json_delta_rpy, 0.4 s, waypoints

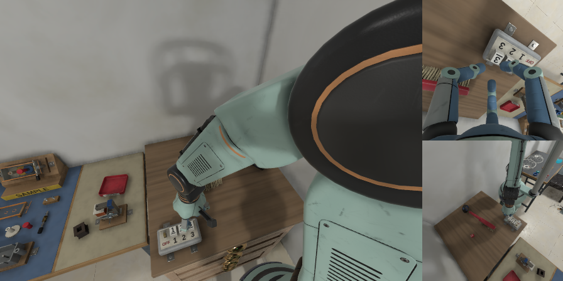R 289 178 97, 4 6 -100, 3 100 7, 33, tips 0 -23 145, 23 10 146, -23 11 145. Base. Camera 46 184 672, 68 -23 -70, -31 -95 0

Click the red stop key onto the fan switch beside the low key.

{"arm": {"position": {"x": 139.0, "y": -58.4, "z": 22.0}, "rotation": {"roll": -1.0, "pitch": 2.2, "yaw": -6.3}, "grip": 0.28, "thumb": {"thumb_x": 0.0, "thumb_y": -5.2, "thumb_z": 1.3}, "index": {"index_x": 2.0, "index_y": 3.0, "index_z": 1.0}, "middle": {"middle_x": -2.0, "middle_y": 3.0, "middle_z": 1.0}}, "base": {"forward": -0.2, "left": 0.0, "turn_left": 0.0}}
